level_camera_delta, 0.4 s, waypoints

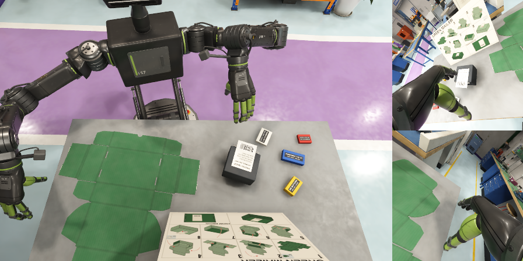R -507 725 134, 1 100 -2, -10 -2 -100, 96, tips 15 -12 123, 21 106 124, 4 106 125, -13 107 122, -28 104 102. L 135 619 422, 0 100 0, -25 0 97, 96, tips 15 12 123, 21 -106 124, 4 -106 125, -13 -107 122, -28 -104 102. Base. Camera 1657, 1 89 46, 100 -2 0

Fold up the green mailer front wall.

R500499500t500500500i500500500m500500500r500500500l500500500 L500500500500500500496i497500500m500531492r500523498l501511504
